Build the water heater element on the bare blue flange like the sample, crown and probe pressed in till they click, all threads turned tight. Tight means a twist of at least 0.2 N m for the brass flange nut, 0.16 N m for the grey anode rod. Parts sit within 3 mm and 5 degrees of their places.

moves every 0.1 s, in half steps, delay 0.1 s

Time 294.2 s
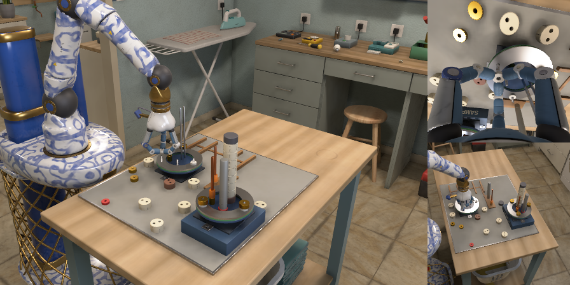C526 R458653541500600500587500550015t500484631i513508632m487507631e397540559

R497512500
R500512500
R500510500
R500510500
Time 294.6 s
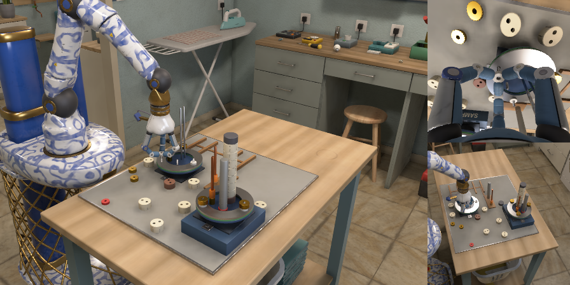C526 R458656541500600500587500550015t500484632i514507631m487507631e398541559

hold
hold
hold
hold
R500518500
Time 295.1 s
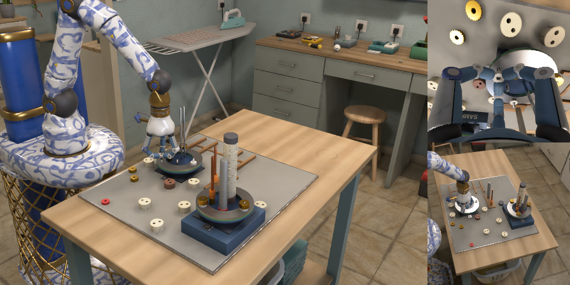C526 R458657541500600500587500550015t500484632i514507631m487507631e399541558

R500534500
R500524500
hold
R499500502
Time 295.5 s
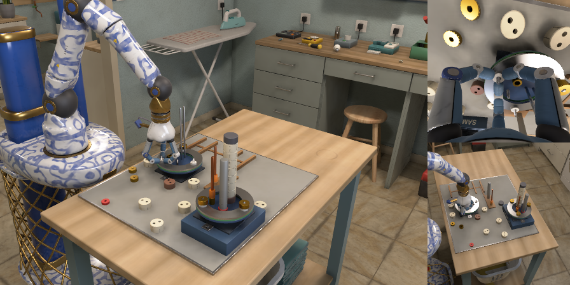C526 R458662541500600500587500550015t500484632i514507631m487507631e402542557

R500500500
Ri495498497m504498498
Rt500501499i498499499m501499499
R500498500t500499500i501500500m499500500
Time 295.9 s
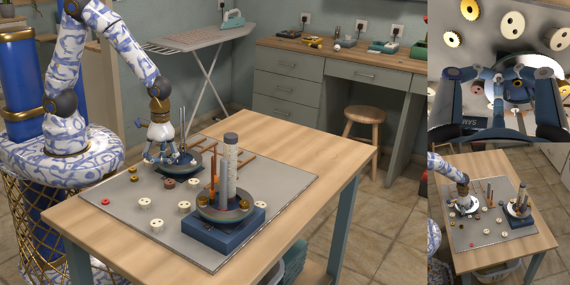C526 R458662541500600500587500550015t500484632i513507632m487507631e402542557

R500496500t500498500i501500500m499501500
R498494499t500498500i502501500m499501500
R495482496t500498500i502501500m498502500
R486472488501500498500t500495500i505503500m495503500
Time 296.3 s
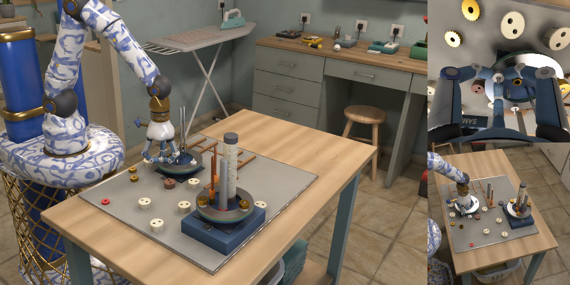C526 R458661541500600500587500550019t500481632i515508632m485508632e401542558

R464476465503498497500t500494500i506504500m493504500
R441490440503496497500t500495500
R430504422503496497500m497502501
R426514414501496496500i502501501
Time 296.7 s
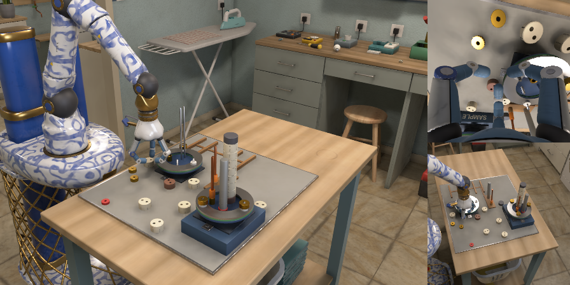C526 R446657529503600502585497552033t500475632i521512632m479512632e392539556

R426520411501498496500m499501501
R424520410501498496500
R426520411501496496500i500501500
R429520414500496497500
